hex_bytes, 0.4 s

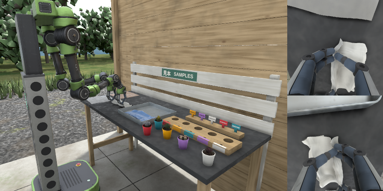R -197 473 1573, 0 100 0, -81 0 -59, 0, tips 0 -3 140, 12 5 144, -12 5 144. L -305 474 1702, 0 100 0, 81 0 59, 0, tips 0 7 142, 12 -9 144, -12 -8 144. Base. Camera 1320, 0 25 97, 100 1 0

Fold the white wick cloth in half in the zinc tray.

7F67DE6F8800800800FFF8008008008008008008008008008008396FA800800800FFF800800800800800800800800800800800800
